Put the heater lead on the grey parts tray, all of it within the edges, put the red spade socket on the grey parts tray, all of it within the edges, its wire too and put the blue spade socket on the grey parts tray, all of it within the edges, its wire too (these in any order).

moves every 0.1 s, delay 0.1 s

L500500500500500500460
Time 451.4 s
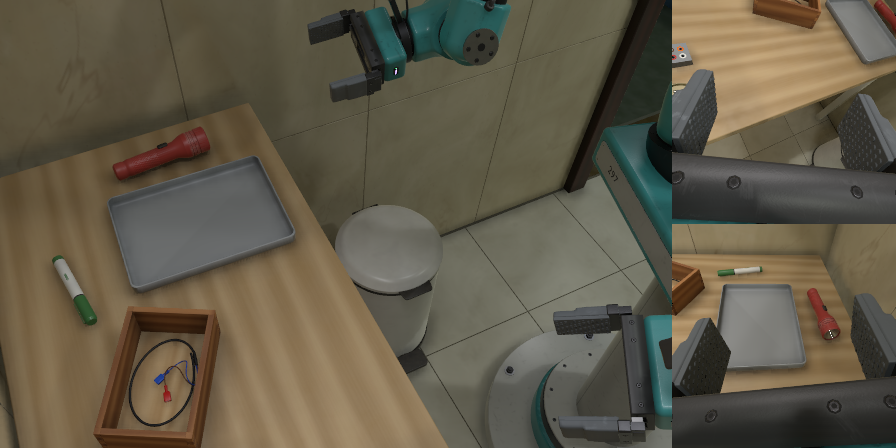C551 R499651449405512472469474591094 L559649328408535515511487599094

L492501501499501499460
L481504502498502498460
L468507503497503496460
L459509503496503493460
L454511503496503491460
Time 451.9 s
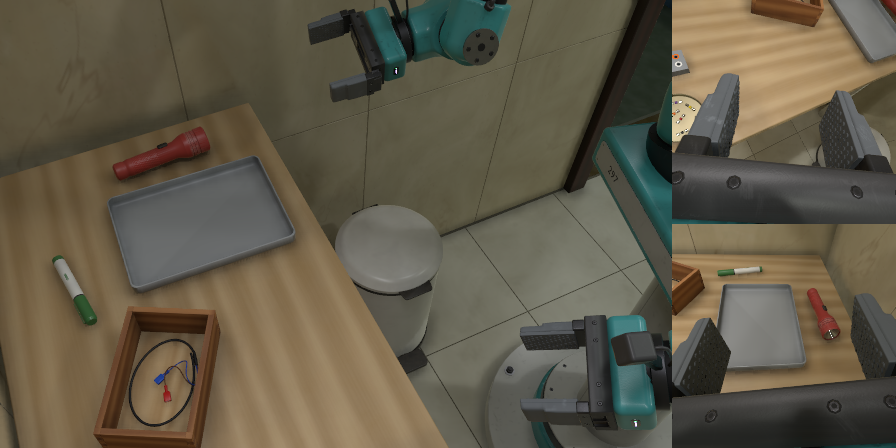C551 R499651449405512472469474591094 L548652329410540517514490598058

L452512503496502490468
L451512503495500489500
L452511504495499489500
L451512504496499489500
L452513503496498488500
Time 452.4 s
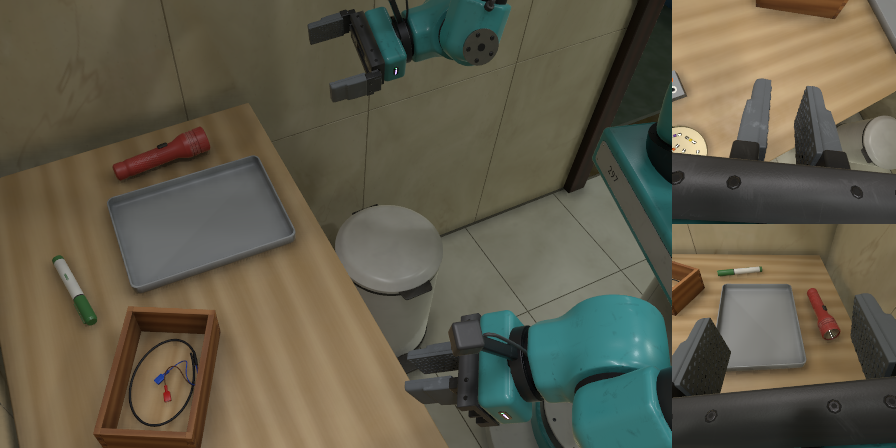C551 R499651449405512472469474591094 L522658331420558514514495599022

L453514503496497487500
L452514503496496487500
L452514502497495488500
L453514501498494488500
L452515502498493487500
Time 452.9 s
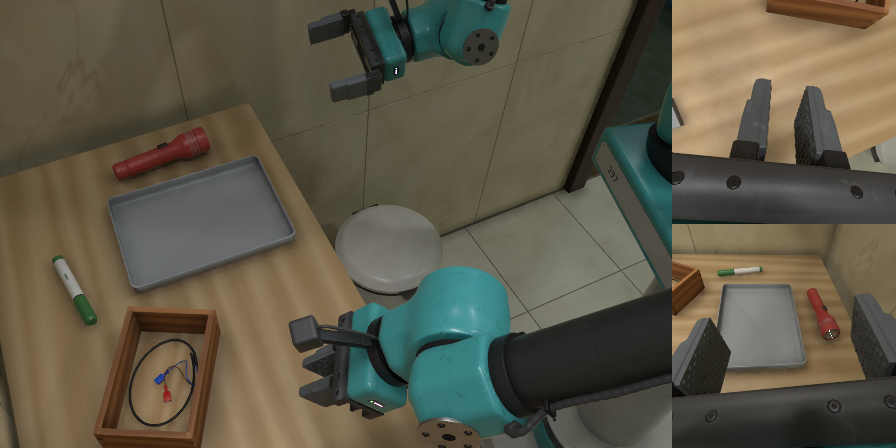C551 R499651449405512472469474591094 L496665332435576505507499600022

L452516503498492487500
L454518504498492488500
L454520504499492489500
L456520505500491489500
L457522504500490490500
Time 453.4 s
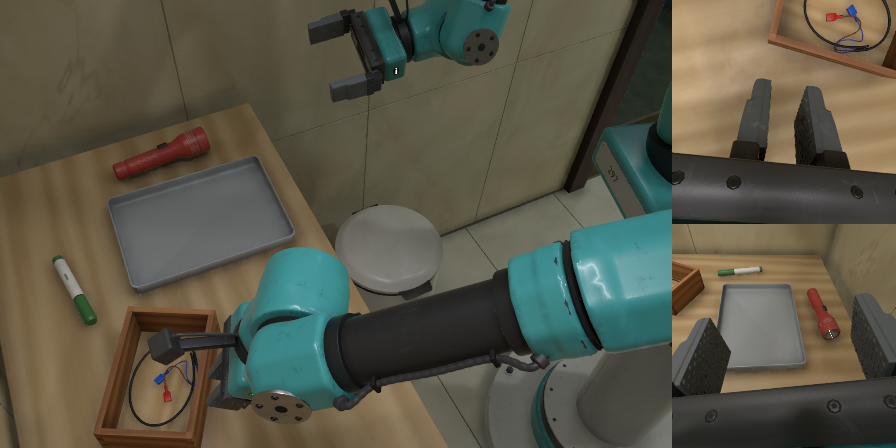C551 R499651449405512472469474591094 L470674335454589496492501600022

L460523505500490491500
L466523505501491493500
L470522505501492495500
L475523505501492496500
L480523506502493496500
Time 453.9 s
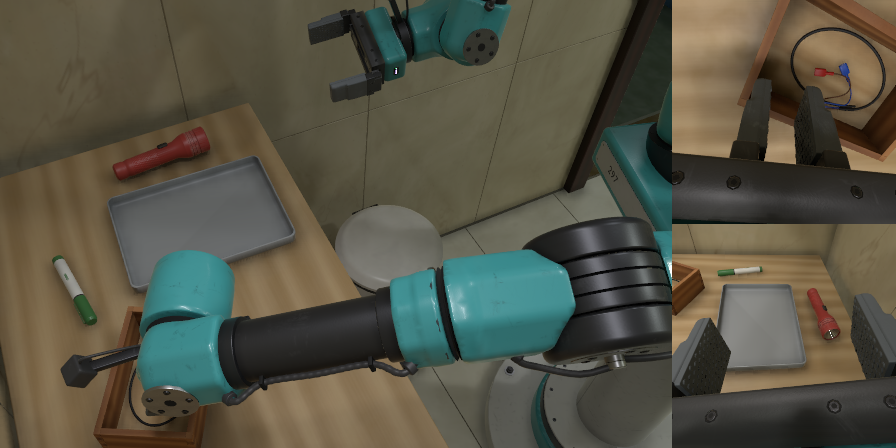C551 R499651449405512472469474591094 L451686338469595491476501597022

L489514502501496498500
L497505500500498500500
hold
hold
L498510502500500499500
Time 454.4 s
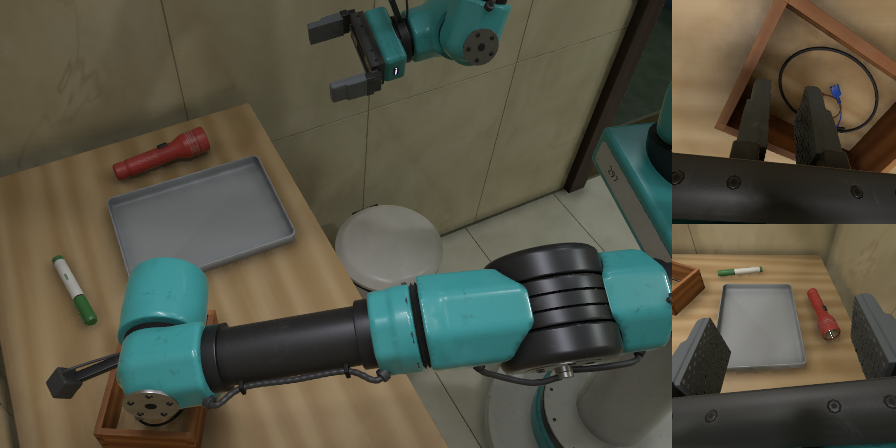C551 R499651449405512472469474591094 L447691339472596491470500595022

L497520503
L499529502501500499500
L500529500
L500525500
L500518501
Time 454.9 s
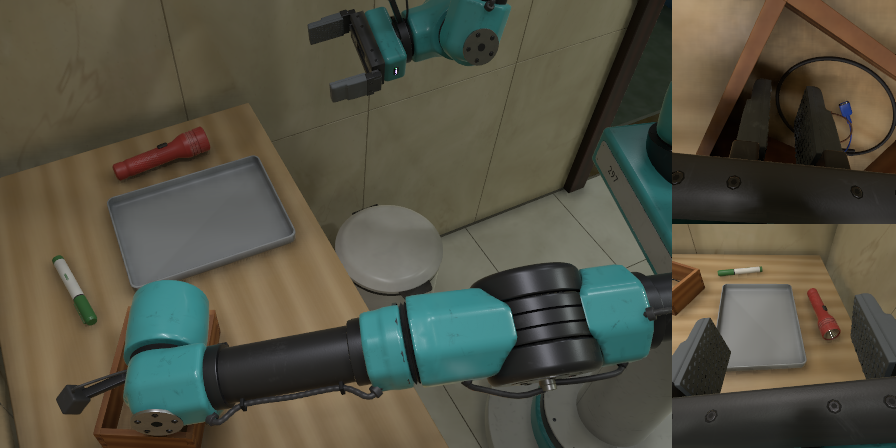C551 R499651449405512472469474591094 L447703340474596492470500595022

L500509500
hold
hold
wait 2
L500502500
L500504500
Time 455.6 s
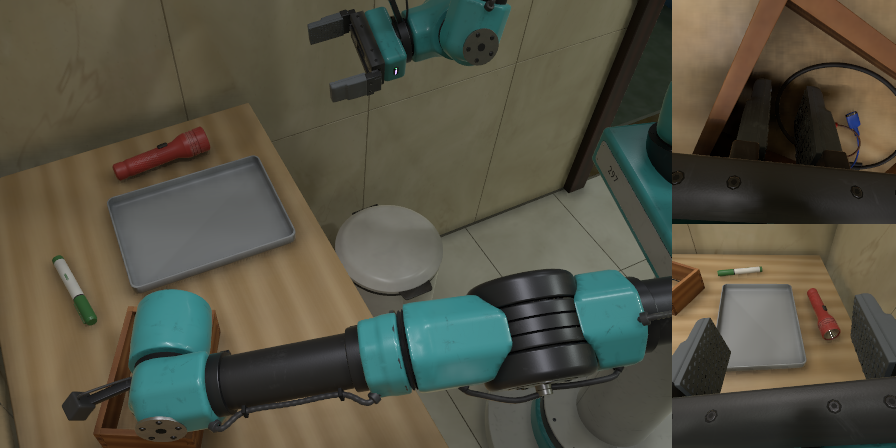C551 R499651449405512472469474591094 L446706340474596492470500595022

L500505500
L500504500
L500500500
hold
hold
hold
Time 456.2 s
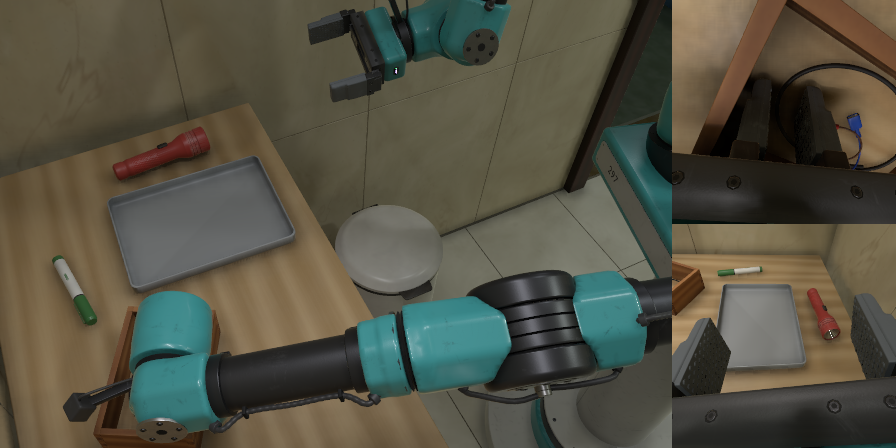C551 R499651449405512472469474591094 L446707340474596492470500595022

hold
hold
L500500500500500500478
hold
hold
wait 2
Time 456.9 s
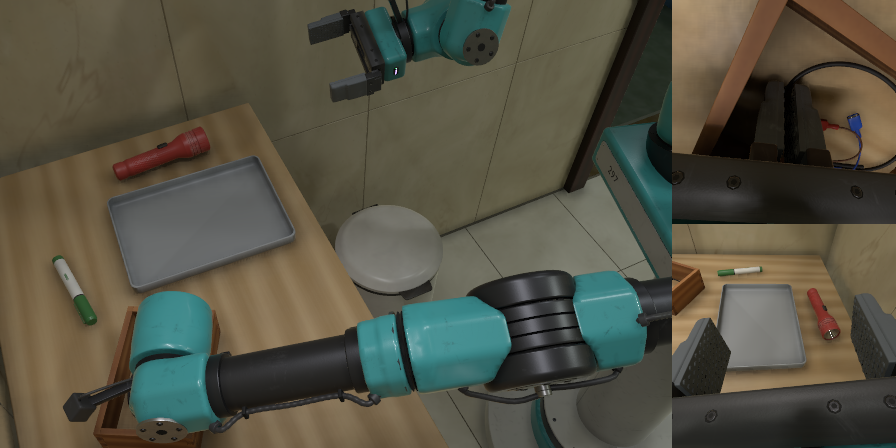C551 R499651449405512472469474591094 L446707340474596492470500595003

hold
hold
hold
L499482501498500505500
L498464502496500511500
L498451503496501514500
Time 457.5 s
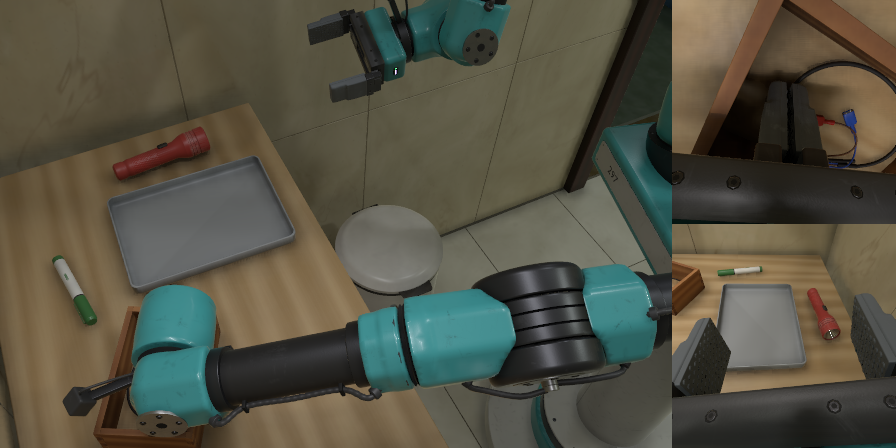C551 R499651449405512472469474591094 L446702340468594490470500595002

L499450505496501515500
L499444506495500516500
L500446508495500515500
L501445507495500515500
L501446507495500515500
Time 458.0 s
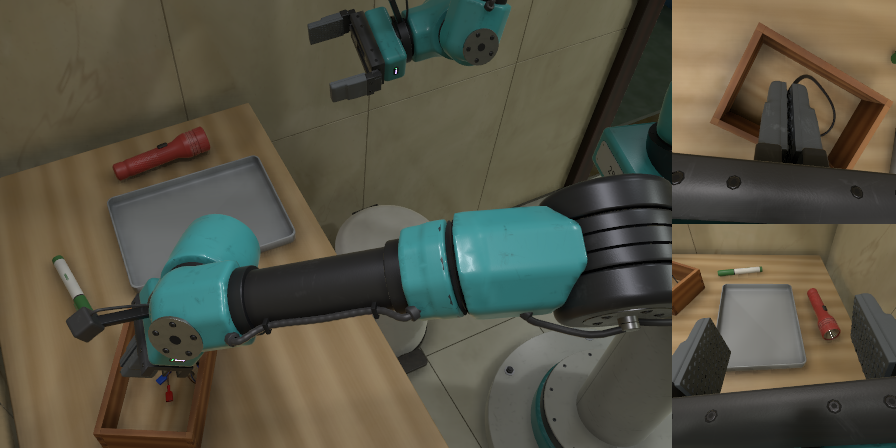C551 R499651449405512471469474591094 L446674343443580482471500596002

L501444507496501514500
L500445508497502511500
L500445507498503509500
L500447507498504506500
L499446506499505504500
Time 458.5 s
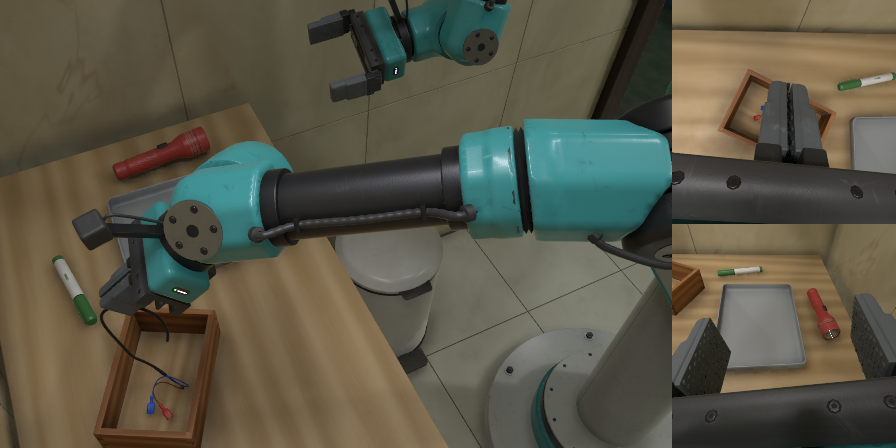C551 R499651449405512472469474591094 L447644347426565480474500596002

L499446507500505502500
L499447510500506502500
L499451516500507502500
L500455527500507502500
L502464538500508502500
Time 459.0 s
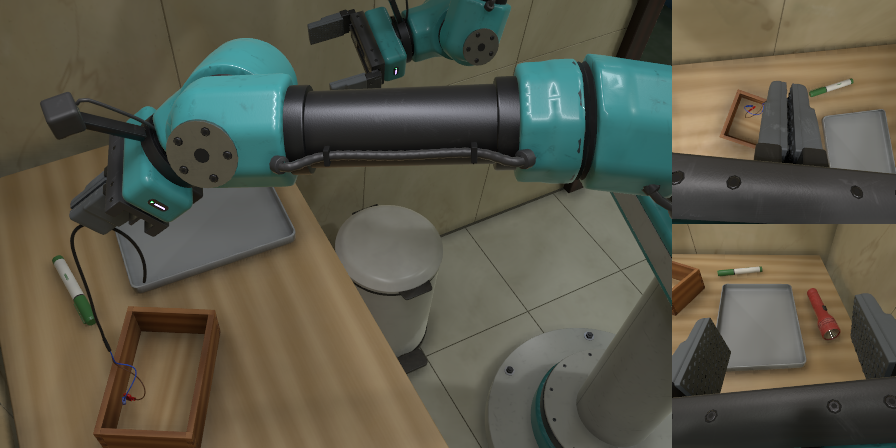C551 R499651449405512472469474591094 L447615353422561488485500599002

L502477547500508502500
L502486551500507502500
L502497554500507502500
L503503554500506502500
L503507554500506502500
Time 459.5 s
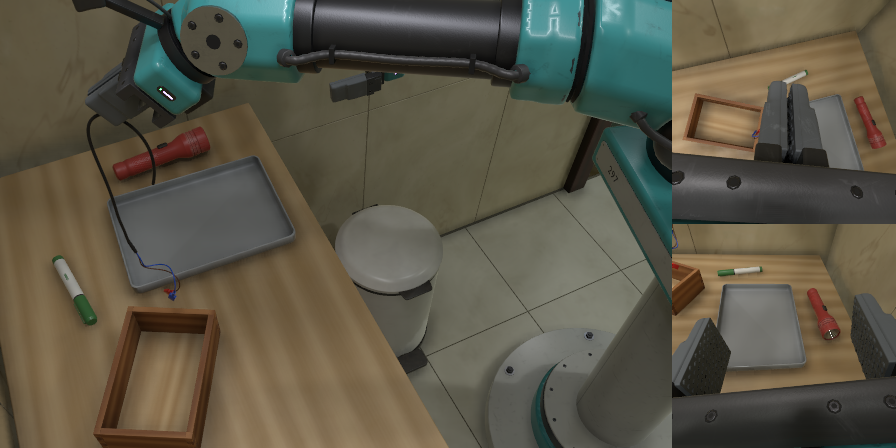C551 R499651449405512472469474591094 L448607380419559499498499600002

L504508554500506502500
L504510552500506501500
L503508549500505501500
L502507543500504501500
L503506539500504502500
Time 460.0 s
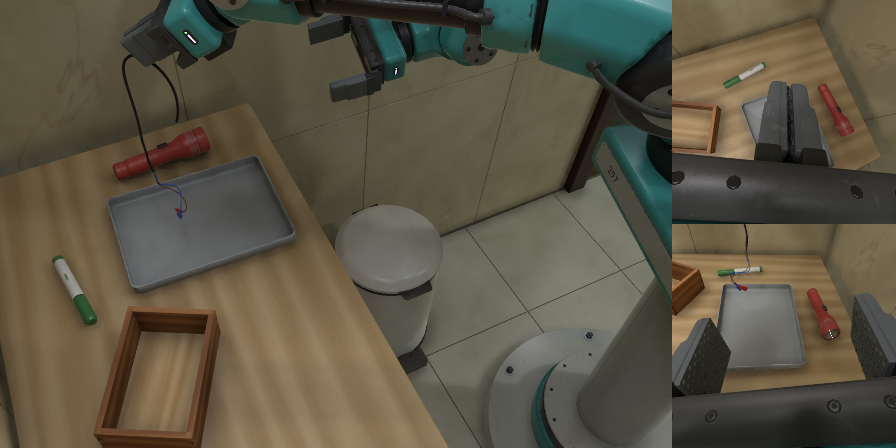C551 R499651449405512472469474591094 L450611408418556507508500600002

L503505533500504502500
L502505527500503501500
L501504522500502500500
L501503517500502500500
L500502510
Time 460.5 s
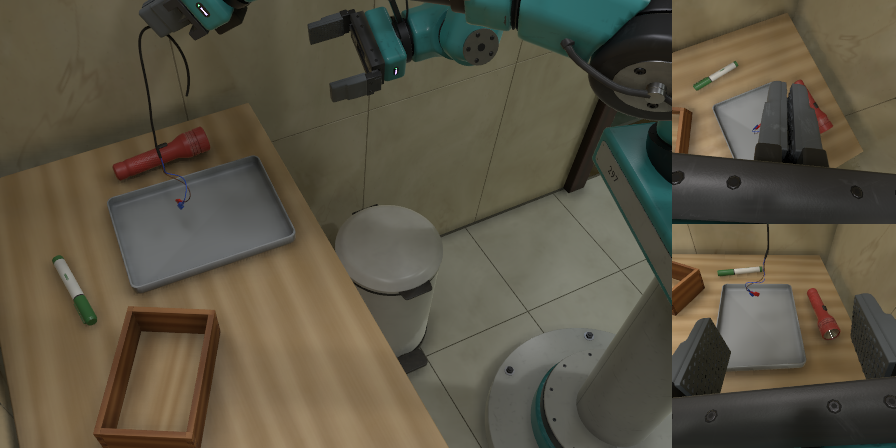C551 R499651449405512472469474591094 L451614423417555511514500599002

L500501506
hold
hold
hold
hold
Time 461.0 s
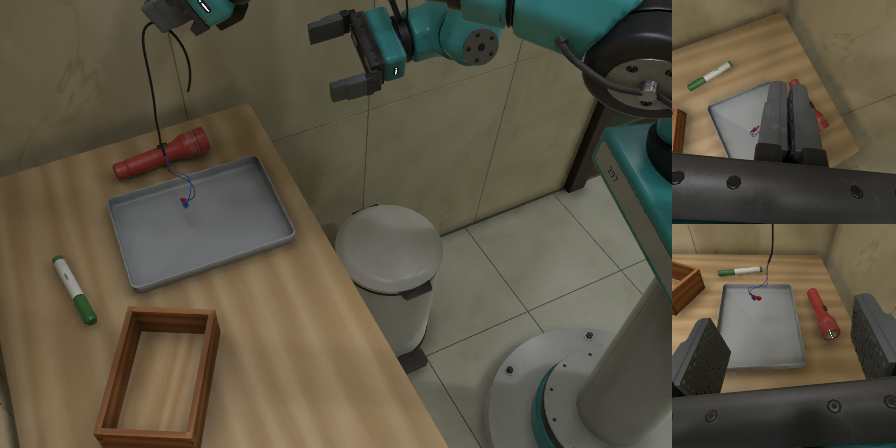C551 R499651449405512472469474591094 L451614426417555512515500599002

hold
hold
hold
hold
hold
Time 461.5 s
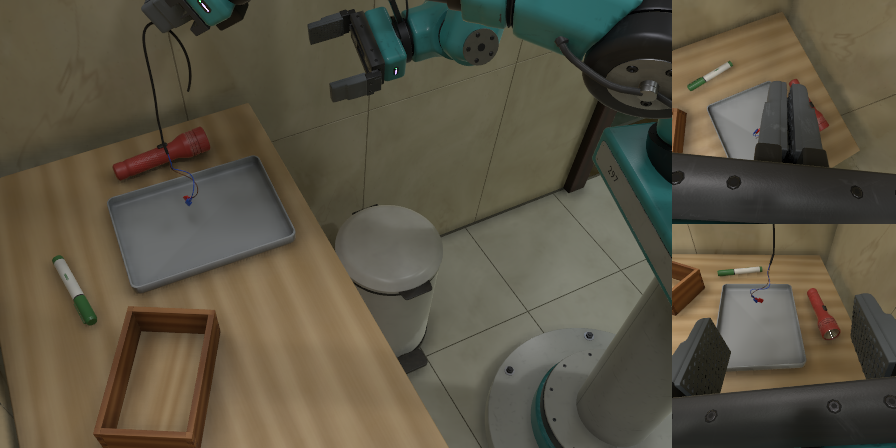C551 R499651449405512472469474591094 L451614426417555512515500599002

hold
hold
hold
hold
hold
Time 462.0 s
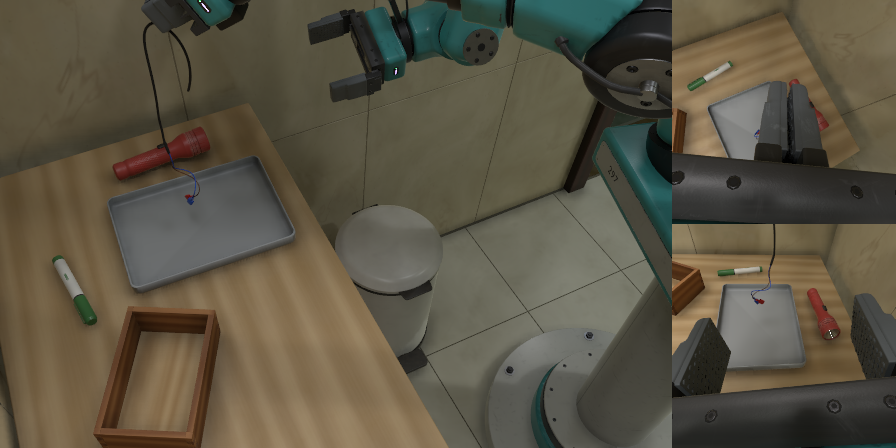C551 R499651449405512472469474591094 L451614426417555512515500599002

hold
hold
hold
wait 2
L501512500
L501525500
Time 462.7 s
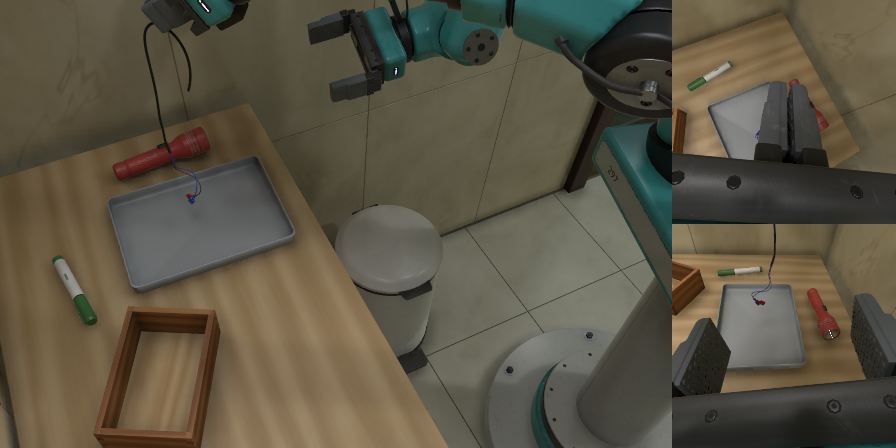C551 R499651449405512472469474591094 L451614426417555512515500599002

L500533500
L501534500500500499500
L501536500
L501538499500500499500
L501543498
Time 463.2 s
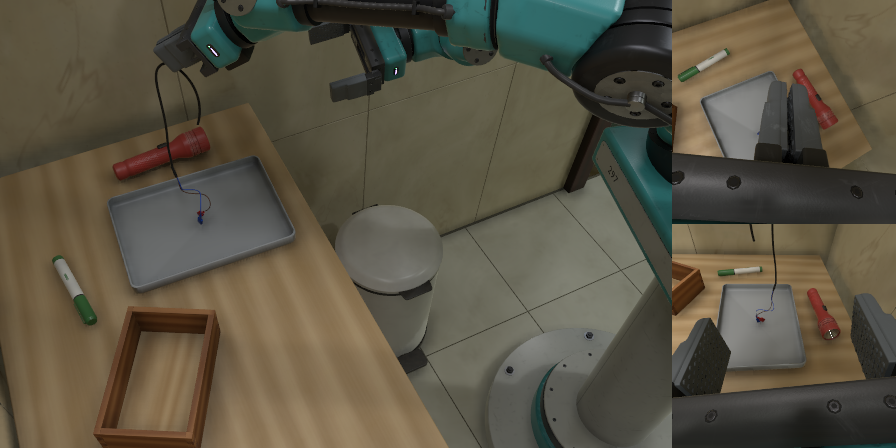C551 R499651449405512472469474591094 L451631426417555512515500599002

L502546498500500499500
L502548498
L502548497500500499500
L503549496
L504546495500500499500
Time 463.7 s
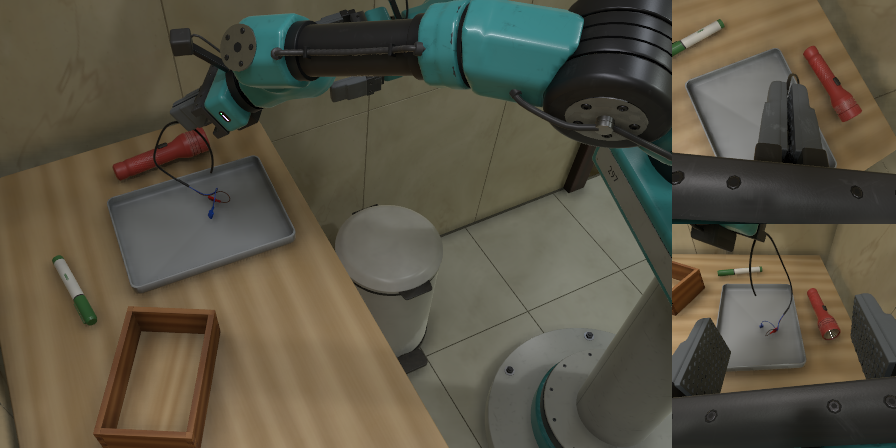C551 R499651449405512472469474591094 L452656425418556512515500599002

L504542494
L504540493499500499500
L505537493499500499500
L506536492500500499500
L506535490500500499500
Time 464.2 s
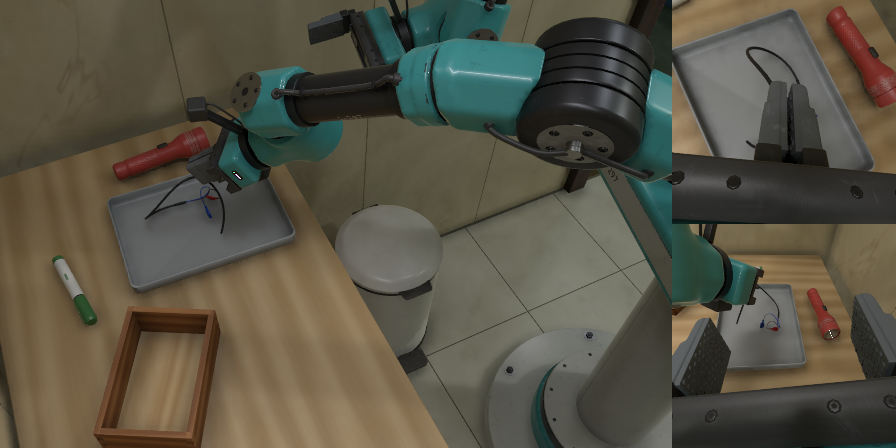C551 R499651449405512472469474591094 L454679421419558512515500599002

L505535489
L506535490
L506533490500500499500
L505526492
L503519494
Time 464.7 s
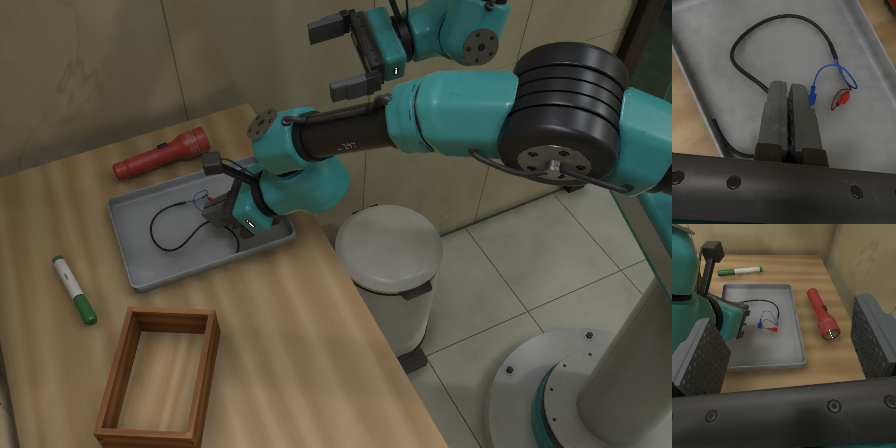C551 R499651449405512472469474591094 L456698416420558513515500599002

L502510497
L501504499
hold
hold
hold
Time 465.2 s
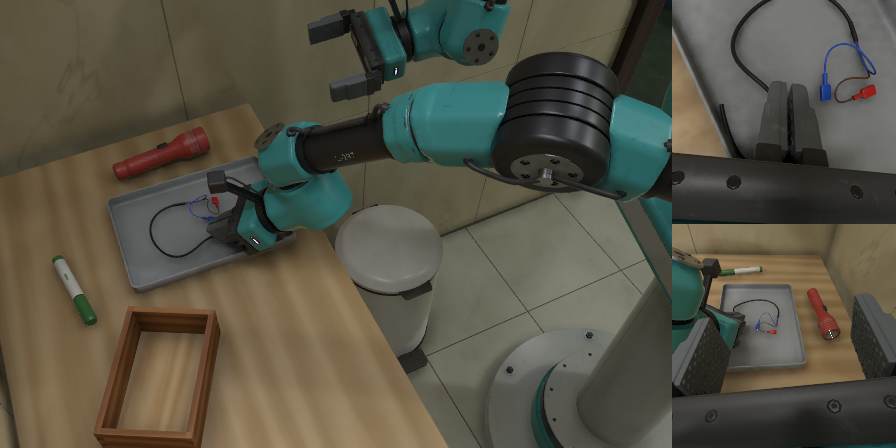C551 R499651449405512472469474591094 L457703414420559512515500599002

hold
hold
hold
hold
hold
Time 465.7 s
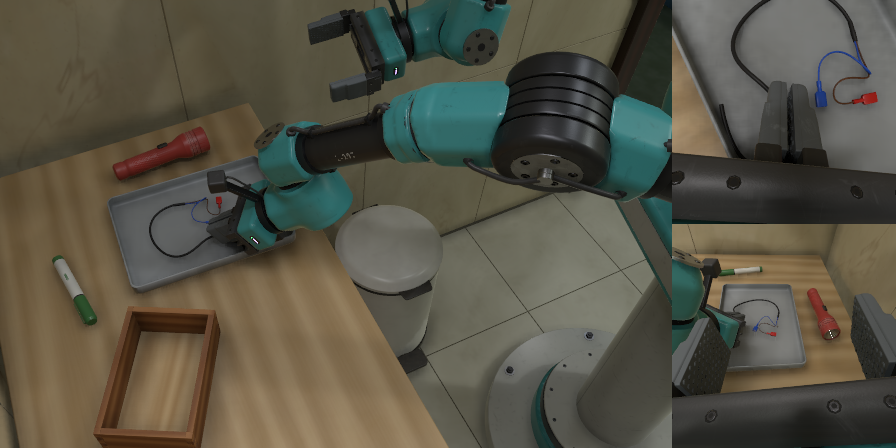C551 R499651449405512472469474591094 L457703414420559512515500599002

hold
hold
hold
hold
hold
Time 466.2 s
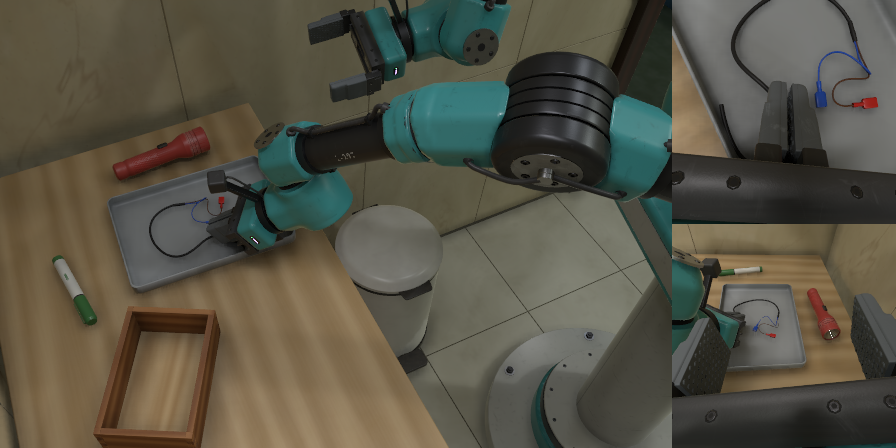C551 R499651449405512472469474591094 L457703414420559512515500599002

L498500505
L496500510
L495500512
L495500510
L497500506
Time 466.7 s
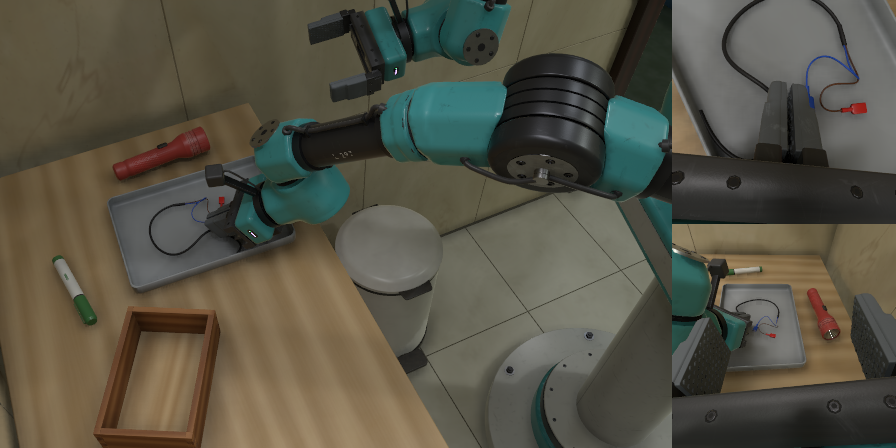C551 R499651449405512472469474591094 L456703418420559512515500599002

L499500502
hold
hold
L500500500500500500540
L500500500500500500540
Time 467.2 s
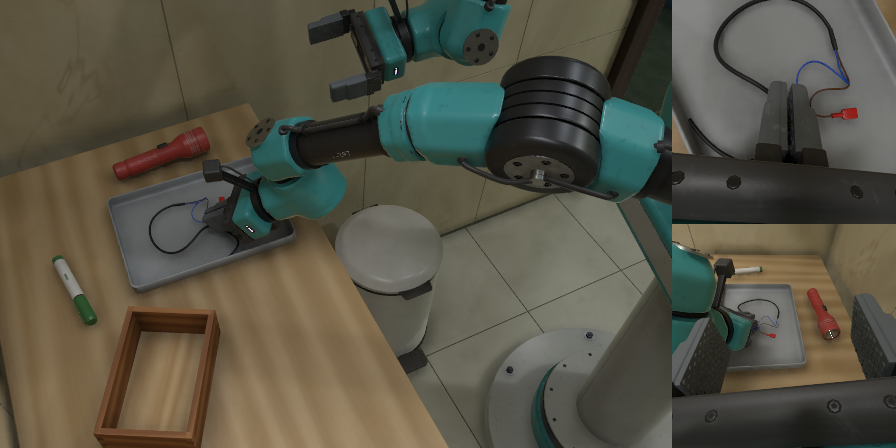C551 R499651449405512472469474591094 L455703419420559512515500599003

L500500500500500500537
hold
hold
hold
hold
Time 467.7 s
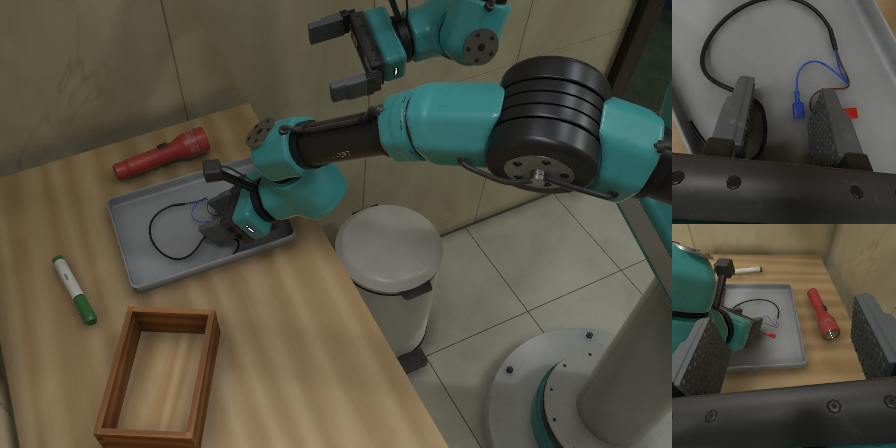C551 R499651449405512472469474591094 L455703419420559512515500599044

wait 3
L501499500
L506490498
L512479495
L518470491
L521466488
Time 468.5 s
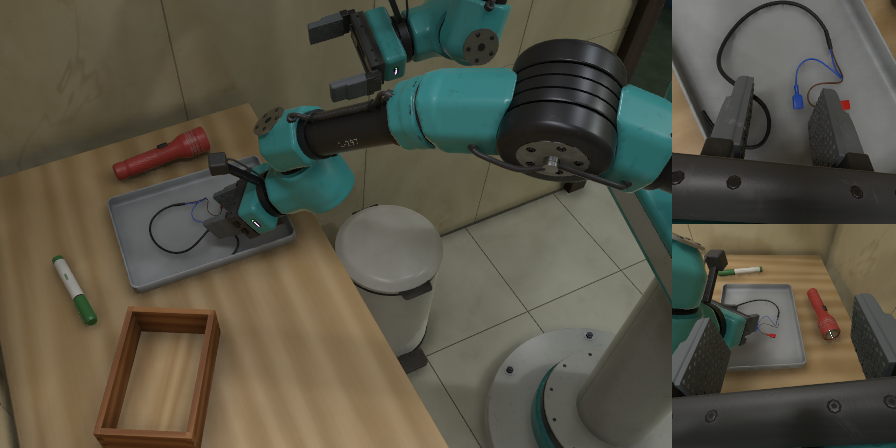C551 R498651449405512472469474591094 L459697418420559513515500599044

L523463485
L525464481
L524466479
L523467480
L520471482
